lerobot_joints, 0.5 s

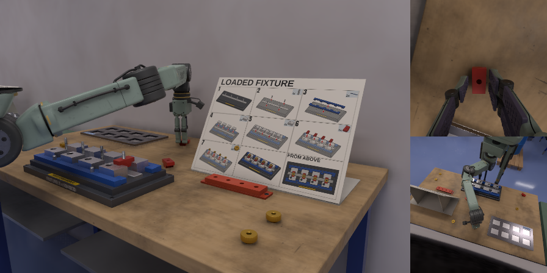R joints 12 106 -97 58 -73 93 96, 846 200 892, 0 0 -100, -77 -64 0, 36. Torso joints 597. Base. Camera 173 -818 1164, 59 77 -22, 79 -61 -2
{"j1.pos": 11.6, "j2.pos": 106.0, "j3.pos": -97.1, "j4.pos": 58.2, "j5.pos": -72.6, "j6.pos": 92.7, "j7.pos": 96.4, "grip.pos": 30, "t1.pos": 597.2, "forward.pos": 0.0, "left.pos": 0.0, "turn_left.pos": 0.0}

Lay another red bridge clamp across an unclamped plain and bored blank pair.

{"j1.pos": 11.6, "j2.pos": 105.9, "j3.pos": -97.1, "j4.pos": 58.4, "j5.pos": -72.7, "j6.pos": 92.5, "j7.pos": 96.8, "grip.pos": 0, "t1.pos": 597.2, "forward.pos": 0.0, "left.pos": 0.1, "turn_left.pos": 0.0}
